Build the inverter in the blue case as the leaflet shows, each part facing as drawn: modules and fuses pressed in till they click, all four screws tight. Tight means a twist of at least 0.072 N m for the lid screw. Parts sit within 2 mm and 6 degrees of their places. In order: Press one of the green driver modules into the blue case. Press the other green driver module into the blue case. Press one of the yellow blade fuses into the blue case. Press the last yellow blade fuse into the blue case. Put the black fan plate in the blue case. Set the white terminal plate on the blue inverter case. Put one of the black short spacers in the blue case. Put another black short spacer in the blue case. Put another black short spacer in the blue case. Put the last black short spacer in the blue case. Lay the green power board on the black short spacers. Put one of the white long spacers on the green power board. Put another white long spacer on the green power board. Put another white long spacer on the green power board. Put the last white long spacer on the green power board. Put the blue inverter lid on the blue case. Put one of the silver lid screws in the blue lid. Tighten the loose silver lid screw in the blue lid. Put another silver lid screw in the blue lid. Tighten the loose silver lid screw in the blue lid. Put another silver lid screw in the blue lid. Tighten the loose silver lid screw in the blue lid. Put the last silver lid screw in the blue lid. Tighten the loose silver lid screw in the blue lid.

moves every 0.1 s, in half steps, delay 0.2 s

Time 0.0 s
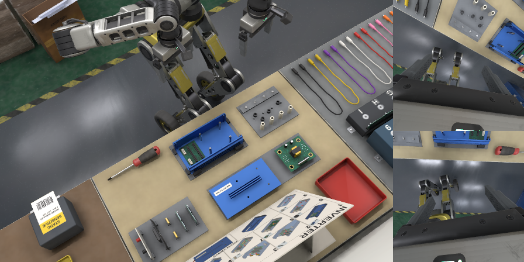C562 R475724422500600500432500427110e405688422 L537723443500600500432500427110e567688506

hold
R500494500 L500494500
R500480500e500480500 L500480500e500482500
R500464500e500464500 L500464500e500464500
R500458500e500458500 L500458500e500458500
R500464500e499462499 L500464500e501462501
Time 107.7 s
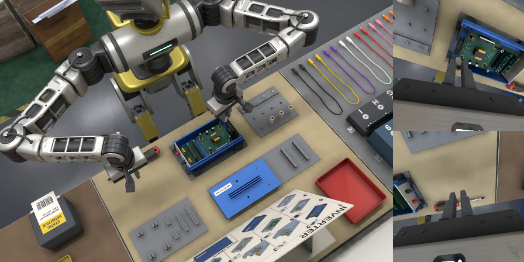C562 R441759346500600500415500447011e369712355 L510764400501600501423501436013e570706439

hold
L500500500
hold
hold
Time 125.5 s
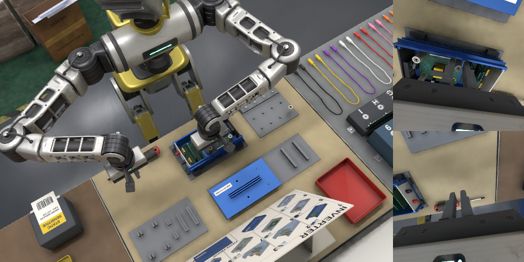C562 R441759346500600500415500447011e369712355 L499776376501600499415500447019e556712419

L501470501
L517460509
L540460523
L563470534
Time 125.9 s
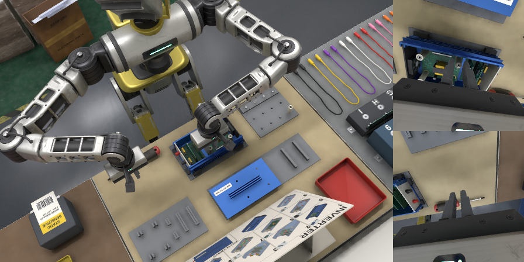C562 R441759346500600500415500447011e369712355 L500772376501600499415500447019e556710420

L577490544
L584502548
L587504548
L587504548e541498587
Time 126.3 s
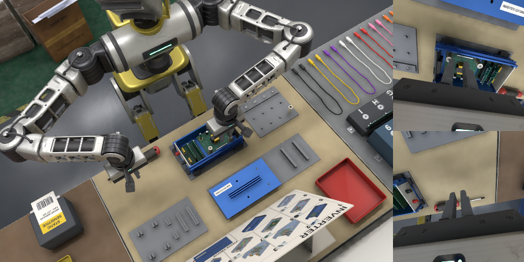C562 R441759346500600500415500447011e369712355 L514767384500600499415500447019e566707431

L585504550
L585502550
L587504551
L587504548503502500500
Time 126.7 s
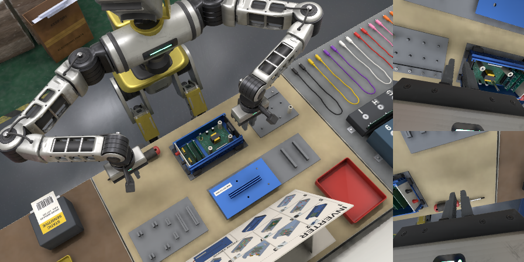C562 R441759346500600500415500447011e369712355 L533768395500600499415500447019e575708451

L587504548
L585504550501500499500
L584504548
L577504544
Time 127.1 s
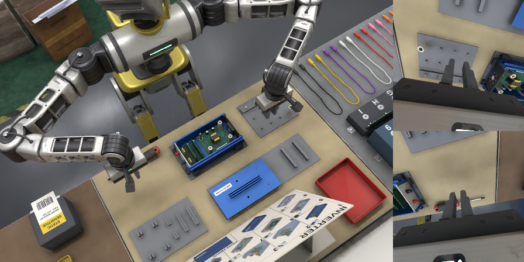C562 R441759346500600500415500447011e369712355 L553769406500600500415500448019e579710470

L565506536
L547510525
L525516513
L507516505
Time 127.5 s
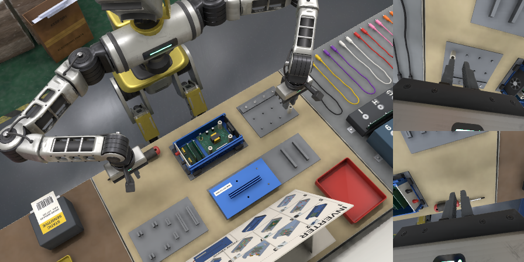C562 R441759346500600500415500447011e369712355 L568770414500600500415500447019e578712485

L501508501
hold
hold
L500510500
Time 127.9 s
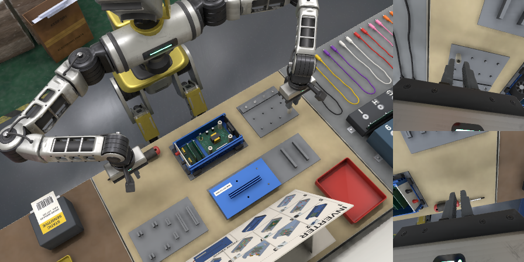C562 R441759346500600500415500447011e369712355 L570773415500600500415500447019e578713487

L500522500e499498499
L500528500e501500499
L500528500e501504499
L500520500e502506496
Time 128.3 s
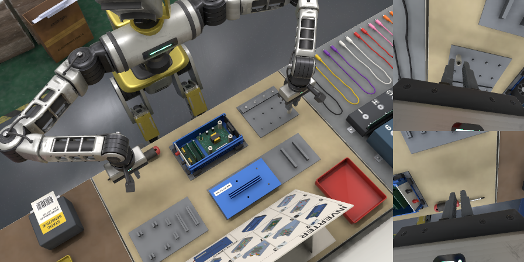C562 R441759346500600500415500447011e369712355 L570775415500600500415500447019e578713487

L500512500e501502499
Le500500500
hold
hold
